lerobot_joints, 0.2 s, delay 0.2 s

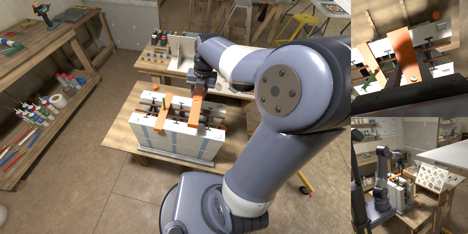R joints -23 22 85 0 73 23, 449 167 451, 1 0 -100, 0 -100 0, 39. Torso joints 574. Base. Head 13 56. Camera 10 170 908, 55 12 -83, 22 -97 0
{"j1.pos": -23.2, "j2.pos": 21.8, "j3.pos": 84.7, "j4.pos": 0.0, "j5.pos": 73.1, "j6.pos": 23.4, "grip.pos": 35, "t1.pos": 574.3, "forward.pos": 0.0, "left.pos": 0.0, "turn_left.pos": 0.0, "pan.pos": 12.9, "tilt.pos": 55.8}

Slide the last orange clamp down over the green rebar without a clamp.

{"j1.pos": -23.1, "j2.pos": 22.4, "j3.pos": 85.8, "j4.pos": 0.0, "j5.pos": 71.4, "j6.pos": 23.3, "grip.pos": 0, "t1.pos": 574.3, "forward.pos": 0.0, "left.pos": -0.1, "turn_left.pos": 0.0, "pan.pos": 12.9, "tilt.pos": 55.8}
